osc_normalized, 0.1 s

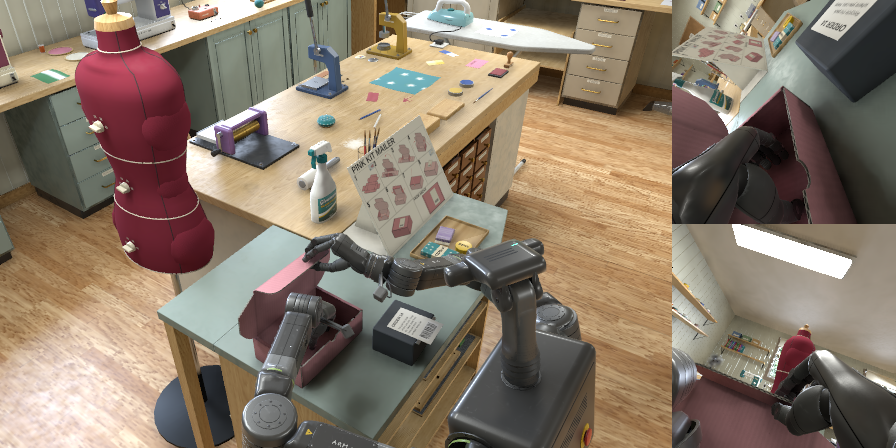R 602 -66 1072, 82 39 -43, 47 -2 88, 3, tips 16 37 124, 20 53 125, 4 55 125, -14 56 124, -28 54 110. L 569 -47 858, 20 2 -98, -21 98 -2, 54, tips 15 -12 124, 21 -81 126, 4 -81 125, -13 -82 122, -27 -83 110. Base. Camera -92 731 1920, 50 -65 -58, -80 -60 -2

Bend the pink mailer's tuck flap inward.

[0.000, 0.000, 0.000, 0.000, 0.000, 0.000, 0.82, 0.000, -0.018, 0.000, 0.000, 0.023, 0.000, 0.000, 0.014, 0.000, 0.001, 0.015, -0.003, 0.004, 0.018, 0.000, 0.000, 0.000, 0.000, 0.000, 0.000, 0.000, -0.11, 0.006, -0.008, 0.001, 0.000, 0.000, 0.000, 0.000, 0.000, 0.000, 0.000, 0.000, 0.000, 0.000, 0.000, 0.000, 0.000, 0.000, 0.000]
